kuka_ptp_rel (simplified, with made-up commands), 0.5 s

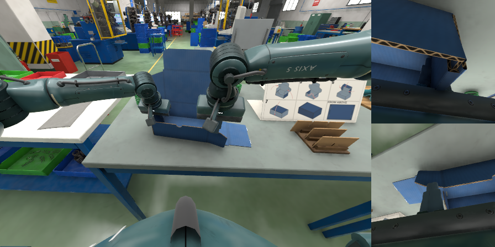R joints 117 31 -100 117 -82 87 -85, 402 -96 95, 23 -10 -97, 21 98 -5, 0. L joints 99 33 -100 97 77 -71 57, 549 110 20, 39 -6 -92, 18 98 1, 9. Torso joints 245. Base. Head 0 40. Camera 112 0 363, 76 0 -65, 0 -100 0

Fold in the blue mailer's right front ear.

R: PTP_REL {A1 -6.85, A2 6.37, A3 -5.37, A4 4.73, A5 -10.28, A6 -7.90, A7 -0.28}
L: PTP_REL {A1 -0.02, A2 0.02, A3 -0.03, A4 0.07, A5 -0.08, A6 0.03, A7 0.08}
L: GRIP(0.0)
